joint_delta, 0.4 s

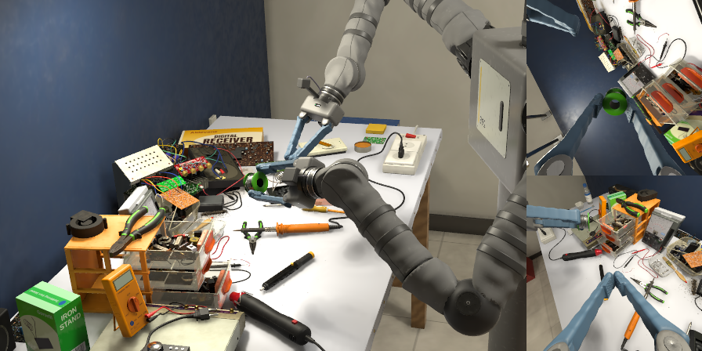R joints -34 125 10 134 13 -17 -80, 503 -224 246, 61 47 -64, 62 -79 0, 0. L joints 37 25 -43 115 -156 53 -136, 590 -50 272, 61 -74 -27, 38 58 -72, 44. Camera 670 1521 1009, -5 -91 -42, -99 8 -6

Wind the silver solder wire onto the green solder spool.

R502501498500500501500500 L714404443305442819747494
